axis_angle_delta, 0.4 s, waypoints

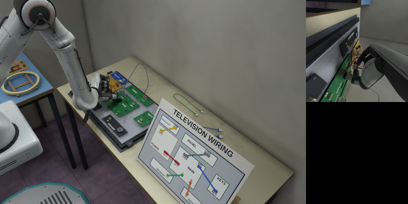R 621 101 71, 85 -1 -53, 1 100 0, 7, tips 24 46 154, 26 85 157, 9 64 89, -14 61 79, -31 60 72. Base. Camera 105 -854 967, 47 58 -67, 78 -63 0

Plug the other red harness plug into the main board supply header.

position: 0.0 0.0 -0.4; rotation: 0.46 0.88 -0.10 0.3; gripper: 0.0; thumb: 0.1 0.7 -0.2; index: 0.0 -0.6 -0.3; middle: 0.0 0.0 0.1; ring: 0.0 0.0 0.0; little: 0.1 -0.1 0.0
base: 0.0 0.0 0.0
